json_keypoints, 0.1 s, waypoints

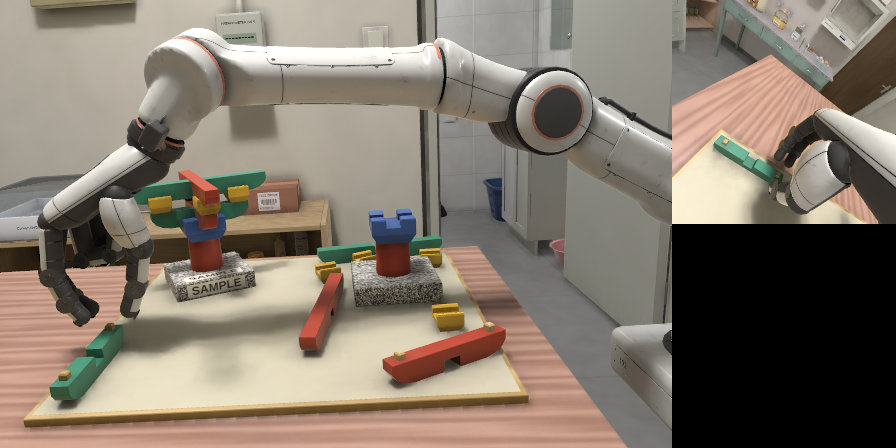R 898 114 73, 0 0 -100, 100 -3 0, 32, tips 21 39 176, 34 93 178, 9 93 178, -14 58 94, -30 56 85. Base. Camera 611 768 324, 1 -97 -25, -100 1 -6
{"arm": {"points": [898.1, 113.4, 193.1, 871.6, 114.9, 73.2, 923.6, 113.1, 73.0], "thumb": [21.3, 39.5, 176.3], "index": [33.5, 92.7, 178.2], "middle": [8.6, 92.8, 177.9], "ring": [-13.7, 57.5, 93.6], "little": [-30.5, 55.6, 85.1]}, "base": [0.0, 0.0, 0.000]}

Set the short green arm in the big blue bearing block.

{"arm": {"points": [901.1, 112.3, 170.6, 875.1, 114.1, 50.6, 927.2, 112.7, 50.6], "thumb": [20.8, 39.8, 176.3], "index": [33.6, 92.8, 178.2], "middle": [8.5, 93.0, 178.0], "ring": [-13.7, 57.6, 93.7], "little": [-30.2, 56.2, 84.7]}, "base": [-0.4, 0.0, 0.000]}
